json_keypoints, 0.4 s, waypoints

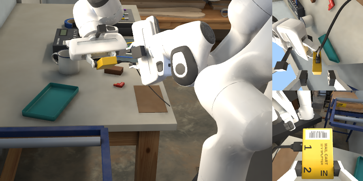R 571 128 154, -73 54 -42, 59 81 0, 50. L 469 117 195, 87 -2 -50, -46 35 -82, 36. Camera -116 1102 684, 44 -77 -47, -86 -52 4
{"right": {"points": [658.1, 63.8, 204.8, 550.0, 100.2, 153.8, 591.5, 156.5, 153.9]}, "left": {"points": [364.5, 120.0, 254.1, 455.7, 126.7, 171.5, 481.5, 107.3, 217.5]}}

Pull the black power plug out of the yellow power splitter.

{"right": {"points": [658.3, 63.7, 205.0, 553.1, 104.2, 154.0, 588.6, 152.3, 154.1]}, "left": {"points": [406.8, 120.1, 229.7, 499.2, 125.6, 149.3, 522.4, 108.6, 190.5]}}
